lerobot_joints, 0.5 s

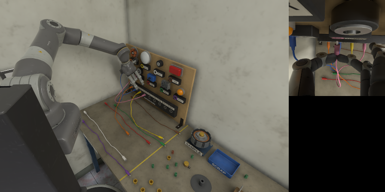R joints -13 73 -61 86 -81 -55 -94, 712 -309 198, 31 -19 -93, -79 -60 -14, 0, tips 0 -13 158, 30 96 176, 0 10 160, -30 95 177. Torso joints 934. Base. Camera -367 -329 798, 82 -6 -58, -7 -100 0
{"j1.pos": -13.1, "j2.pos": 72.9, "j3.pos": -61.4, "j4.pos": 86.1, "j5.pos": -81.4, "j6.pos": -54.5, "j7.pos": -94.2, "grip.pos": 0, "thumb_x.pos": 0.0, "thumb_y.pos": -12.9, "thumb_z.pos": 157.6, "index_x.pos": 30.3, "index_y.pos": 96.0, "index_z.pos": 175.9, "middle_x.pos": 0.0, "middle_y.pos": 10.2, "middle_z.pos": 159.6, "ring_x.pos": -30.3, "ring_y.pos": 94.7, "ring_z.pos": 176.6, "t1.pos": 933.7, "forward.pos": 0.0, "left.pos": 0.0, "turn_left.pos": 0.0}

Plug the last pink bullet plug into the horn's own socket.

{"j1.pos": -12.0, "j2.pos": 73.5, "j3.pos": -61.4, "j4.pos": 84.5, "j5.pos": -81.5, "j6.pos": -54.5, "j7.pos": -93.8, "grip.pos": 0, "thumb_x.pos": 0.0, "thumb_y.pos": -6.0, "thumb_z.pos": 153.5, "index_x.pos": 30.3, "index_y.pos": 95.6, "index_z.pos": 176.1, "middle_x.pos": 0.0, "middle_y.pos": -0.7, "middle_z.pos": 153.6, "ring_x.pos": -30.3, "ring_y.pos": 94.6, "ring_z.pos": 176.7, "t1.pos": 933.7, "forward.pos": 0.0, "left.pos": 0.0, "turn_left.pos": 0.0}
